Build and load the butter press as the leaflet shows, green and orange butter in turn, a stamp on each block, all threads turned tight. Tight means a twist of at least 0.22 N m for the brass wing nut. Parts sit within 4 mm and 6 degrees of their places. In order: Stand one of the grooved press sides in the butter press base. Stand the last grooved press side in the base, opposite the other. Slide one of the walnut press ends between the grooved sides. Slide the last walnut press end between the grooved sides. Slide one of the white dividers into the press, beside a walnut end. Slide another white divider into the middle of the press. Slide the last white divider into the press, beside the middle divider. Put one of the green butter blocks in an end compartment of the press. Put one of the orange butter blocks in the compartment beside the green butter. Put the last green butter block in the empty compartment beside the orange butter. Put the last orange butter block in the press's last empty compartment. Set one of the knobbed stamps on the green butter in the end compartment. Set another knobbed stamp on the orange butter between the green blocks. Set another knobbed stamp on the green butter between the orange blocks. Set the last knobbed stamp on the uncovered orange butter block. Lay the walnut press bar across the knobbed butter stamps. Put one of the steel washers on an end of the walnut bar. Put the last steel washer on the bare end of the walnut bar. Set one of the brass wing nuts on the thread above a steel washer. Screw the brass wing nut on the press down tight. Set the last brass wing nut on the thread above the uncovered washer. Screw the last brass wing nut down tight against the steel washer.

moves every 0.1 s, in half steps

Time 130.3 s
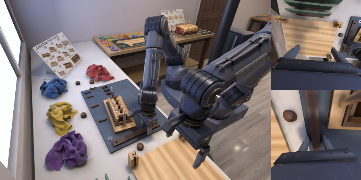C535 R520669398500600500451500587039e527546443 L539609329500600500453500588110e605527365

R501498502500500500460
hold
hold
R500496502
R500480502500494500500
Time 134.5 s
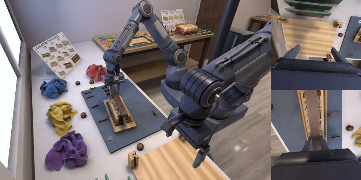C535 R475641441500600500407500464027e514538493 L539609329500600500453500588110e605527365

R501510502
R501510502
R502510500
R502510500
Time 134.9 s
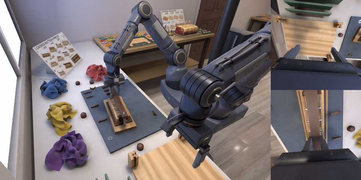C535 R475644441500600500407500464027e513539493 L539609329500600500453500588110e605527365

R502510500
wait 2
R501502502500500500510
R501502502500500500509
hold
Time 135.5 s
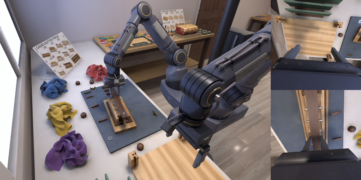C535 R475645441500600500407500464027e512540492 L539609329500600500453500588110e605527365

hold
hold
hold
R502492500
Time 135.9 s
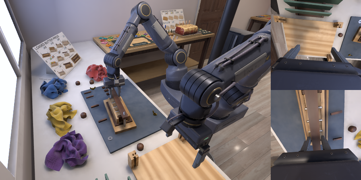C535 R475646442500600500407500464036e512540492 L539609329500600500453500588110e605527365

R502476500
R501456496500502500500
R500438484500510500500
R500436465500518500506
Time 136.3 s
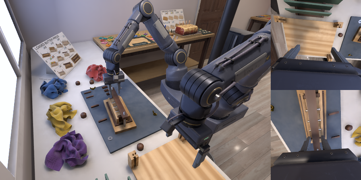C535 R475637440500600500406500467036e515537493 L539609329500600500453500588110e605527365

R499462434500526500500
R498496411500530500500
R498518405500532500500
R499526407500534500500
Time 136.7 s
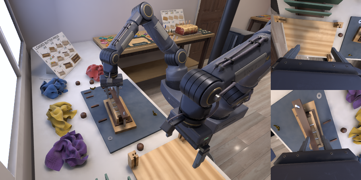C535 R474634422500600500401500488042e513540481 L539609329500600500453500588110e605527365

R499530407500534500500
R499530409500532502500
R499534407498532501500
R498540413498532500500
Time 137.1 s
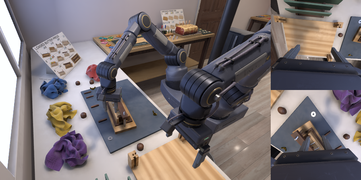C535 R474641402500600500401500514042e509549463 L539609329500600500453500588110e605527365

R498552423500532500500
R500566432500532502500
R500576447500532502500
R500576467498528501500
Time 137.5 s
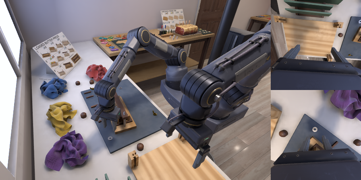C535 R473655386500600501407500537042e508562447 L539609329500600500453500588110e605527365

R499562485498522501500
R499538496498514501500
R500516500
hold
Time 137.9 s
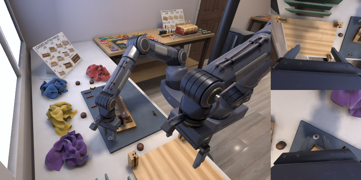C535 R473665384500600500412500548042e508568444 L539609329500600500453500588110e605527365

R501498504500500500500
hold
R501500502
R501508502
R501516502
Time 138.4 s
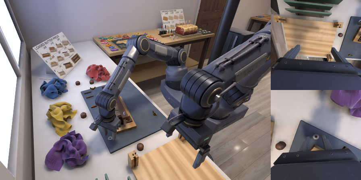C535 R473666384500600500412500548042e507568443 L539609329500600500453500588110e605527365

R501518504
R501514502
R501508502
hold
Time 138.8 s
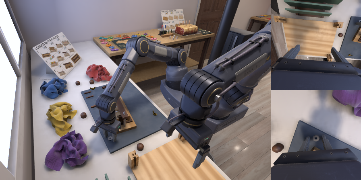C535 R473669384500600500412500548042e507570443 L539609329500600500453500588110e605527365

hold
R501498502500500500460
R501498502500500500460
R501498502500500500460
hold
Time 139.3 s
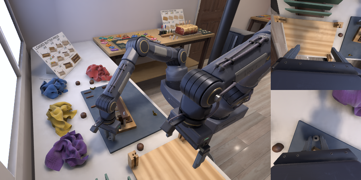C535 R473669384500600500412500548023e507570443 L539609329500600500453500588110e605527365

R500498502500500500473
hold
R501494502
R502478500500504500500
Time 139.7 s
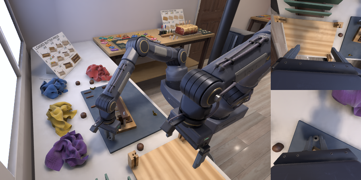C535 R473668384500600500412500548023e507570443 L539609329500600500453500588110e605527365

R503456503499508498500
R507432506497516495500
R513418513497522495500
R522412520495524495500
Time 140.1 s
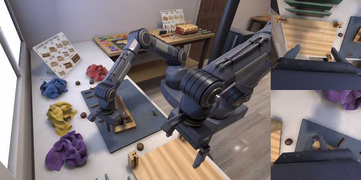C535 R475653386503600498419504559023e509561447 L539609329500600500453500588110e605527365

R532414530496526493500e513438550
R542424541496524493500
R548436550496524493500
R553444554495524495500
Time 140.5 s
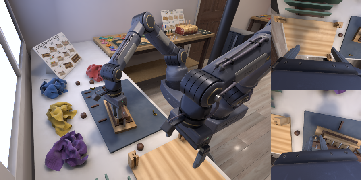C535 R484637395506600492432510573023e514546460 L539609329500600500453500588110e605527365

R548460548497522495500
R535488535497518495500
R520510521499510498500
R506512510498504500500
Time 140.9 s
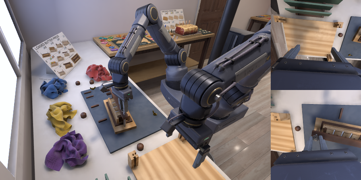C535 R491636401508599490441513580023e518539468 L539609329500600500453500588110e605527365

R501502502
hold
hold
R501500502
R503504503500500498500
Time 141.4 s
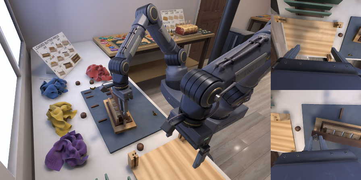C535 R491636401508599489441513580023e518539468 L539609329500600500453500588110e605527365

R503508503
R504508501
R502506500
R502504500
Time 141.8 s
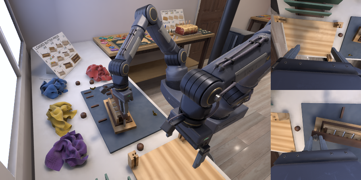C535 R491638401509599490441513580023e517539467 L539609329500600500453500588110e605527365

R502502499502500500500
R504502499507500506500
R502502500512500511500
R501502502514500511500
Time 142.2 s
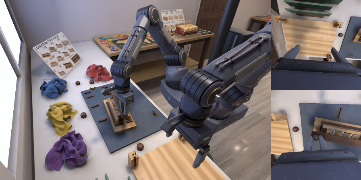C535 R491638401503600496441505580023e519539464 L539609329500600500453500588110e605527365

R499504504512500509500
R500508502
R501510502
R501510502
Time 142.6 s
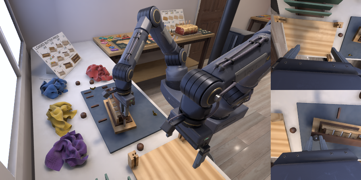C535 R491640401501600500441500581023e520540460 L539609329500600500453500588110e605527365

R501510502
R501510502
hold
hold
hold
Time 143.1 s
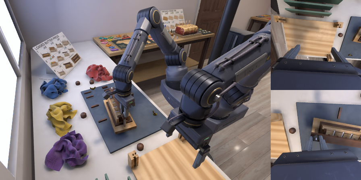C535 R491642401501600500441500581023e520541460 L539609329500600500453500588110e605527365

hold
R501500502500500500510
hold
hold
hold
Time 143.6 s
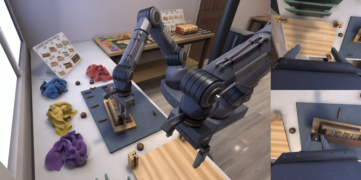C535 R491642401501600500441500581032e520540460 L539609329500600500453500588110e605527365

R501494502
R501476502
R499460512
R495460546500504500500
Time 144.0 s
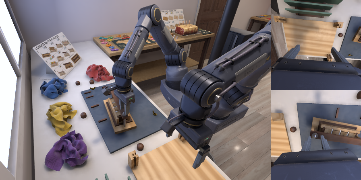C535 R491637403501600500441500581033e521539462 L539609329500600500453500588110e605527365

R491474580500508500509
R487492600500510500500
R486508604500510500500
R485518605500510500500
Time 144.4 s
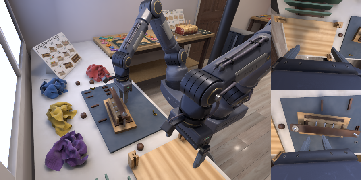C535 R488636424500600500447500585042e523533476 L539609329500600500453500588110e605527365

R488520604500510500500
R488520604502510500500
R488520604502510500500
R488520604500510500500
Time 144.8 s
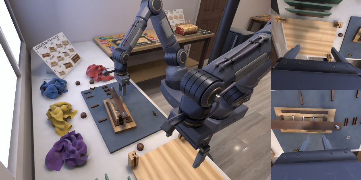C535 R485641447500600500454500589042e525530488 L539609329500600500453500588110e605527365

R488520602500508500500
R488520604500508500500
R488520602500510500500
R488522604500512500500
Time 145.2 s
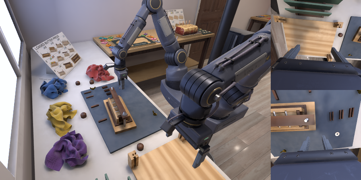C535 R482646469501600500460501592042e526530498 L539609329500600500453500588110e605527365

R488524602500510500500
R488528602502510500500
R490538594502508500500
R490556584500510500500
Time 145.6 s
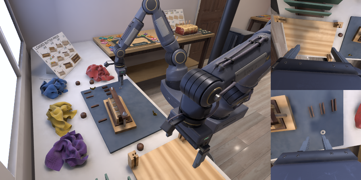C535 R479654491501600500467500594042e525532505 L539609329500600500453500588110e605527365

R492562562500508502500
R496554536501506502500
R501538515500504500500
R503520505500502500500
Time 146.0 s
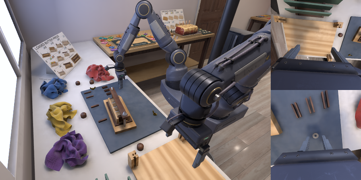C535 R478665498501600500471501596042e517538506 L539609329500600500453500588110e605527365

hold
hold
hold
R500508498
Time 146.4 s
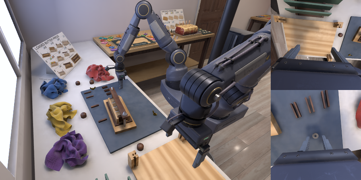C535 R478665498500600500471500596042e516538506 L539609329500600500453500588110e605527365

R499516498
R498518500
R500514500
hold
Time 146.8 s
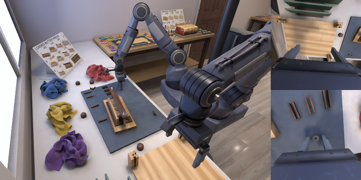C535 R478669497500600500471500596042e513540505 L539609329500600500453500588110e605527365

R502502500
R502500500500502500460
R502498500500502500460
R502498500500500500460
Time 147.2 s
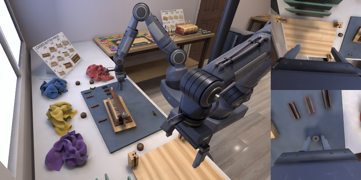C535 R478669497500600500472500596028e513541505 L539609329500600500453500588110e605527365

R502498500500500500465
hold
hold
R502496500
R500480498500504502500
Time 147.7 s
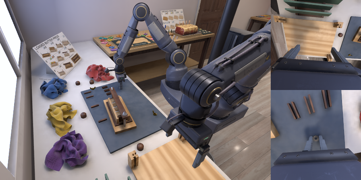C535 R478668497500600500472500596021e513541505 L539609329500600500453500588110e605527365

R499460494498510501500
R499442477496520499500
R494430457496528499500
R491430444494530499500
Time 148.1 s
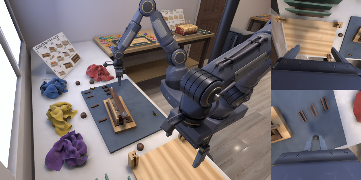C535 R477655491500600497489503599021e521534504 L539609329500600500453500588110e605527365

R489438436494530499500
R488444431494532499500
R487446427494534501500
R487448427494532501500
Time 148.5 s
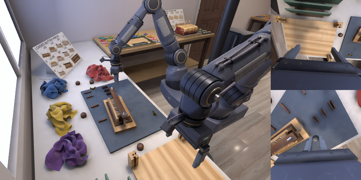C535 R474643475499600493513507599021e526530500 L539609329500600500453500588110e605527365

R487448425494532501500
R485452423493532503500
R485462426493530503500
R490486446496522501500
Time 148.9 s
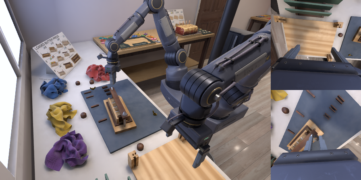C535 R470634459496599489535512593021e528528495 L539609329500600500453500588110e605527365

R496506466498516501500
R497510487498508501500
hold
hold
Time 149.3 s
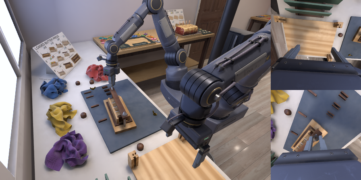C535 R469636456495599488540513591021e527529492 L539609329500600500453500588110e605527365

R504498501
hold
R502504500
R500508502
